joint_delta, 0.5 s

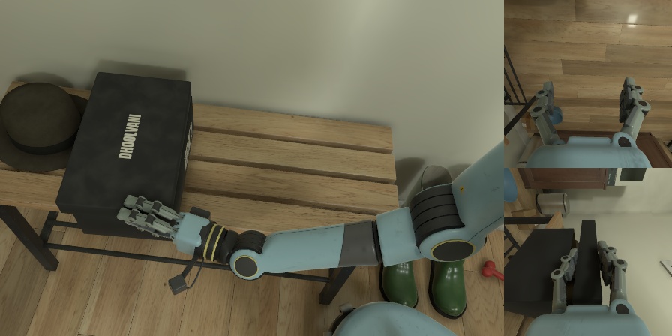R joints 19 -7 56 28 29 56, 656 -223 154, 98 -21 2, -2 4 100, 34. L joints 28 0 92 0 -115 0, 495 241 175, -6 0 -100, 0 100 0, 104. Torso joints 285. Camera 446 127 866, 0 -56 -83, -99 -10 7

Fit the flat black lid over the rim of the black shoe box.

R538502385456585558495
